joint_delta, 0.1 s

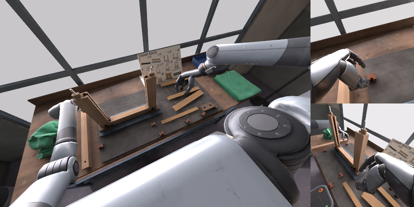R joints 64 116 -82 125 139 -40 -23, 415 -326 306, -26 35 -90, 88 48 -7, 18, tips 17 23 123, 26 70 125, 6 44 75, -13 41 66. L joints 31 12 3 58 30 -55 10, 689 246 74, -5 -42 -91, -99 -12 11, 20, tips 16 -21 123, 26 -72 125, 6 -44 75, -13 -40 67. Torso joints 798. Base. Head -24 55. Camera 116 -29 742, 52 -23 -82, -41 -91 0

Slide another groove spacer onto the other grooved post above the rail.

R500499500500498500502501t500500500i500500500m500500499r500500500 L502499499491502507497501t500500500i500500500m500501500r500500500 B500500500
